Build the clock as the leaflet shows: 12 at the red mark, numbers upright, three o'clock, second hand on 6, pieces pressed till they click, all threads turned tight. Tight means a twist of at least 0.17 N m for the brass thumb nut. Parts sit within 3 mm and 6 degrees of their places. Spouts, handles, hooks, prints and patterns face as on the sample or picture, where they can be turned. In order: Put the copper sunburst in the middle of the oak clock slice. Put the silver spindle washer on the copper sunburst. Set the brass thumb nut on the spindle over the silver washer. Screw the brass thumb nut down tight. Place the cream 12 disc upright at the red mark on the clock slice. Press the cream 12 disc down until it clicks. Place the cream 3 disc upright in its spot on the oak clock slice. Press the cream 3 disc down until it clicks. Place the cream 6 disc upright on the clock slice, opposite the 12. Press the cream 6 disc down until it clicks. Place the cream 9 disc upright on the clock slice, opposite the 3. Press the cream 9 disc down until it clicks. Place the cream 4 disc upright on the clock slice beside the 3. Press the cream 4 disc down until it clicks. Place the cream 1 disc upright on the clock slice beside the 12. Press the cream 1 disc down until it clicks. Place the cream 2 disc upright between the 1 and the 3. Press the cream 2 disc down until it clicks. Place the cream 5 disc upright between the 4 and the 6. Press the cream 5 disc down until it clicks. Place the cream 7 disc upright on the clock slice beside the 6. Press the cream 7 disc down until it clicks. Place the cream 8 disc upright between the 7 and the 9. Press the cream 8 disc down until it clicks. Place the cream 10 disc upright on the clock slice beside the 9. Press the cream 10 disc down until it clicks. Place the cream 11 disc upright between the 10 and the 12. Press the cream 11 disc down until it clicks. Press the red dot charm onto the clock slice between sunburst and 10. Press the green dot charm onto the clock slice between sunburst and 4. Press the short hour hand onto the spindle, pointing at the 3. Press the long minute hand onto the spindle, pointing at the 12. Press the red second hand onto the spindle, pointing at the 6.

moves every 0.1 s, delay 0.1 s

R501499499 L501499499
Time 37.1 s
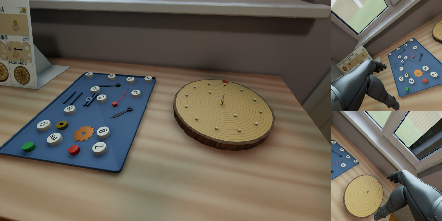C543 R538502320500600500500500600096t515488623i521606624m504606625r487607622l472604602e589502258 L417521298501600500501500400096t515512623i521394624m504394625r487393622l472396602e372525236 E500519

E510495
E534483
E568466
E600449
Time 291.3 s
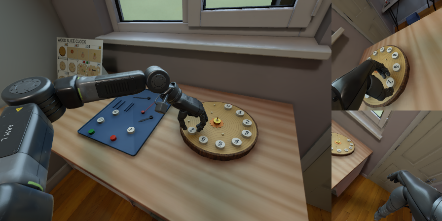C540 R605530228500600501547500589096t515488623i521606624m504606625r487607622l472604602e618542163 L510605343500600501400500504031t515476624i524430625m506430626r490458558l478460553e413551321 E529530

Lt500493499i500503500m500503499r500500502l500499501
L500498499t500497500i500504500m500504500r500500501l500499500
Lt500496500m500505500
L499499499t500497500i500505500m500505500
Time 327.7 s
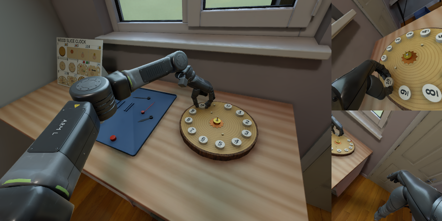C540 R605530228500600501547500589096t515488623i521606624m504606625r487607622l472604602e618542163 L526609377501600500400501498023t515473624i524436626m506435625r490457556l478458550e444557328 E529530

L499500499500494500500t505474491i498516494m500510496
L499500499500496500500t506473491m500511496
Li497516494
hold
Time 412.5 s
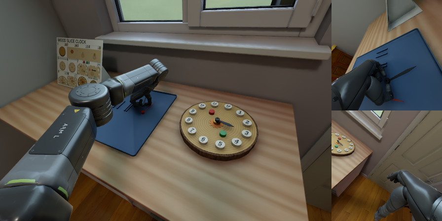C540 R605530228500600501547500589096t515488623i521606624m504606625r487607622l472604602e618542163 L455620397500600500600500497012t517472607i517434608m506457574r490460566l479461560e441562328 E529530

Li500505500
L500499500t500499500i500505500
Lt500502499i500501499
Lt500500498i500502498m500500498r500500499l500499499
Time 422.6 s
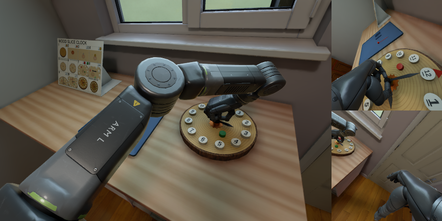C540 R605531228500600501547499588096t515488623i521606624m504606625r487607622l472604602e618542164 L535608353500600501594500465004t517467606i518440608m506455563r490458556l478458551e488545316 E529530

L499510500
L499512500
L499512500
L499513500
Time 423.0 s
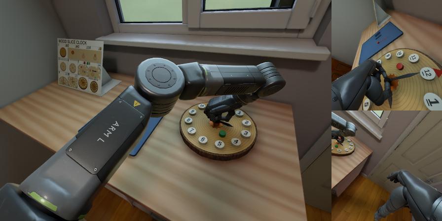C540 R605531228500600501547499588096t515488623i521606624m504606625r487607622l472604602e618542164 L535608353500600501594500465004t517467606i518440608m506455563r490458556l478458551e488545316 E529530

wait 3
L498509500t501488495i502512494
L498506500t500500501i500501500
L498503500t500501500i500499500
L498500500t500502500i500498500
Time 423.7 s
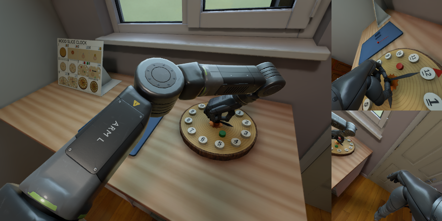C540 R605531228500600501547499588096t515488623i521606624m504606625r487607622l472604602e618542164 L535608353500600500594500465004t517467605i518440607m506455563r490458556l478458551e487545316 E529530

L498498500t500503500i500498500
Lt500504500i500497500
L499498500t500506502i499495500m500501504r500500503l500501501
L499497500t500504501m500502507r500501504l501502505
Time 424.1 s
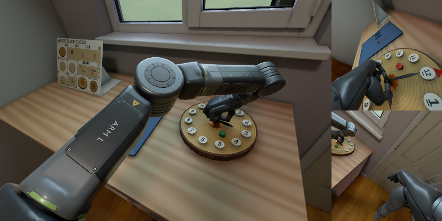C540 R605530228500600501547500589096t515488623i521606624m504606625r487607622l472604602e618542163 L535608352500600500594500465009t517470605i518437607m506455563r490458556l478458551e487545315 E529530

Lt500501500m500502507r501503504l500501504
Lm500500507r500502505l500501503
Lt500499500r500500504l500500502
Lm500500503r500500504
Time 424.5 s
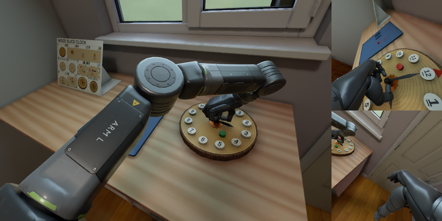C540 R605530228500600501547499589096t515488623i521606624m504606625r487607622l472604602e618542163 L535608352500600500594500465013t517473606i517433607m506457572r490460562l478460556e487545315 E529530

Lm500500502l500500502
L499499499r500500502
L499497499l500500502
L498492500r500500501
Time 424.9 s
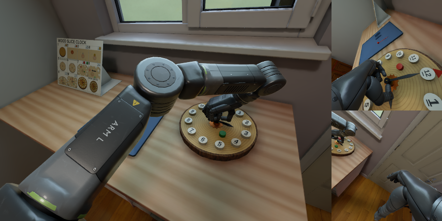C540 R605530228500600501547499589096t515488623i521606624m504606625r487607622l472604602e618542163 L535608352500600500594500465013t517473606i517433607m506457574r490460565l478460558e487545315 E529530

L497484500l501500501
L487480504
L472481510500499500500
L456487517l500501501
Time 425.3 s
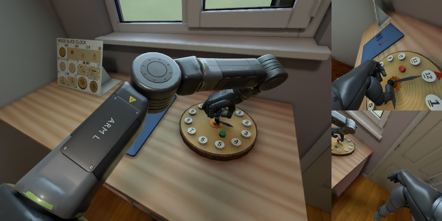C540 R605530228500600501547500589096t515488623i521606624m504606625r487607622l472604602e617542163 L533603353500600500594500465013t517473606i517433607m506456574r490460566l479460559e485542316 E529530

L447491520500499500500e453485516
L442495522500499500500
L441497522
L441500522500499500500
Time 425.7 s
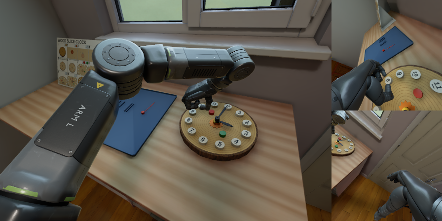C540 R605530228500600501546500589096t515488623i521606624m504606625r487607622l472604602e618542163 L511599362500600500594500466013t517473606i517433607m506456574r490460566l478461560e461535323 E529530

L441502522500498500500e454497506
L440504523e454499503
L442507522500499500500e456502501
L441510523500499500500e459505500
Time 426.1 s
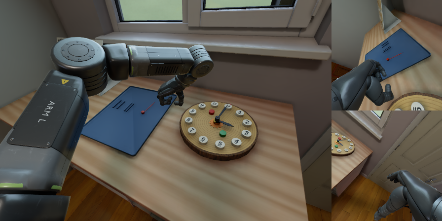C540 R605530228500600501547500589096t515488623i521606624m504606625r487607622l472604602e618542163 L490600369500600500595500468013t517473606i517433607m506456574r490460566l478461560e446535325 E529530

L442514522e462509499
L448517520500499500500e468509498
L455524516
L468525512500499500500
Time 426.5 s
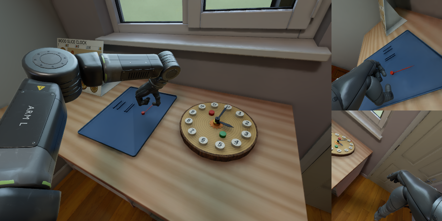C540 R606530228500600501547499589096t515488623i521606624m504606625r487607622l472604602e618543163 L467606379501600500595499469013t517473606i517433607m506456574r490460566l478461560e430538324 E529530

L482522507
L492518502
L497510500
L499503499
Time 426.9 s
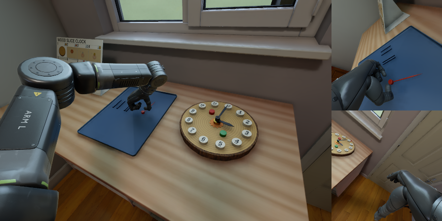C540 R605530228500600500547500589096t515488623i521606624m504606625r487607622l472604602e618542163 L457615382501600499595499470013t517473606i517433607m506456574r490460566l478461560e425542324 E529530

hold
hold
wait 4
L500500500
L500502500501500501500
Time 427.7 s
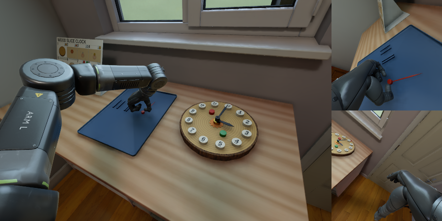C540 R605530228500600501547500589096t515488623i521606624m504606625r487607622l472604602e618542163 L457616382501600500595499470013t517473606i517433607m506456574r490460566l478461560e425543324 E529530

L500504500
L500506500
L500507500
L499508499
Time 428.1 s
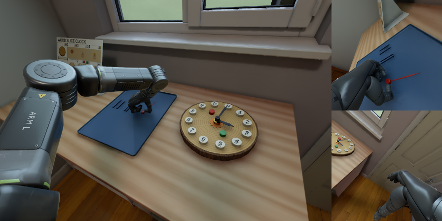C540 R605530228500600501547500589096t515488623i521606624m504606625r487607622l472604602e618542163 L458618382500600500595501470013t517473606i517433607m506456574r490460566l478461560e426544325 E529530

L499506499
hold
hold
Lt500497500i500502500
Lt500495500i500505500
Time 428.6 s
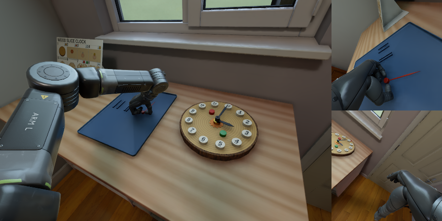C540 R605530228500600501547500589096t515488623i521606624m504606625r487607622l472604602e618542163 L457620382500600500595501470012t517472606i517433607m506456574r490460566l478461560e426545325 E529530

hold
Li501505500
Li501505500
Lt500499500i500505500
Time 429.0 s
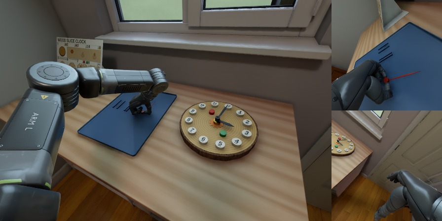C540 R605530228500600501547500589096t515488623i521606624m504606625r487607622l472604602e618542163 L458620382500600500595501470005t517468606i518438608m506456574r490460566l478461560e426545325 E529530

Lt501500500i499500500
Lt501500499i500501499m500500499r500500499l501499499
Lt501497498i501503498m500500497r500500497l501499497
Lt500496498i501505498
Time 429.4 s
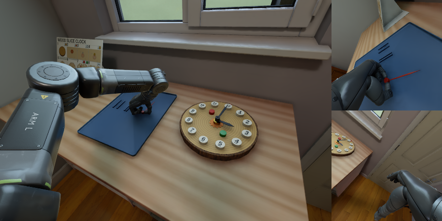C540 R605530228500600501547500589096t515488623i521606624m504606625r487607622l472604602e618542163 L458620382500600500595501470005t518468606i518440608m506456574r490460566l479461559e426545325 E529530

Lt500495498i501506498m500500497r500500497l501500497
Lm500500497r500500497l500500498
Lt500495498m500500497r500500497l500500498
Lm500500497r500500497l500500498
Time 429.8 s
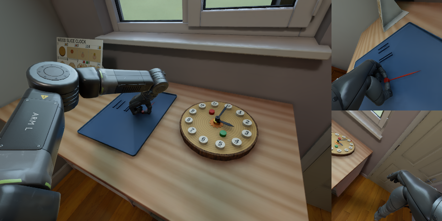C540 R605530228500600501547500589096t515488623i521606624m504606625r487607622l472604602e618542163 L458620382500600500595501470003t518467606i518441608m506456569r490460561l479460555e426545325 E529530

Lm500500497r500500497l500499498
hold
Li501506497m500500497r500499498l500499498
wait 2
L499498500t500493497i501508496m500499498r499499499l500499499
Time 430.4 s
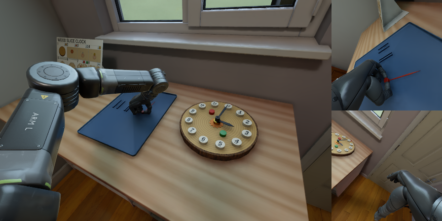C540 R605530228500600501547500589096t515488623i521606624m504606625r487607622l472604602e618542163 L458620382500600500595501470003t518467606i518441608m507456565r490459558l478459552e426545325 E529530

L499495500l500499499
L500487499t501492496i502509495
L502478498500503500500r500499499
L510471495500513500500e494483495
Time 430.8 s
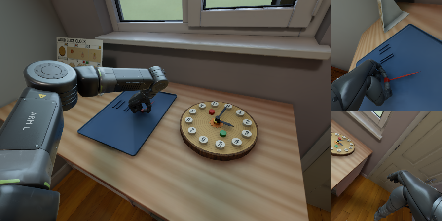C540 R605530228500600500547500589096t515488623i521606624m504606625r487607622l472604602e618542163 L458617382500600500595501470003t517466606i518441608m507455563r490459557l478458551e426544325 E529530

L520469492500524500500e491480493
L528472488500533500500e488481492
L532479487499539500500e487486492
L534484487499541500500e487490493
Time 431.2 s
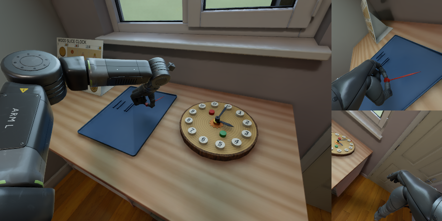C540 R605530228500600501547500589096t515488623i521606624m504606625r487607622l472604602e618542163 L467606379500600501578501437003t518466606i519441608m507455563r490458556l478458551e423537322 E529530

L535487487500543499500e487495494
L534489486500542499500e487496494
L534491486500542500500e488498495
L534491486500542500500e489500496
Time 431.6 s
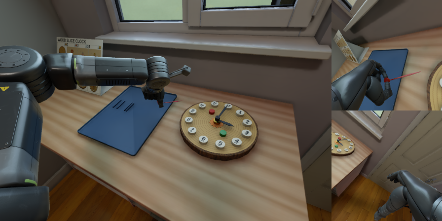C541 R605530228500600500547500589096t515488623i521606624m504606625r487607622l472604602e618542163 L481601373499600500529500404003t518466606i519441608m507455563r490458556l478458551e418534319 E529530

L534493486500542499500e491501497
L534495486499542499500
L534496487499542499500
L534497487500542499500
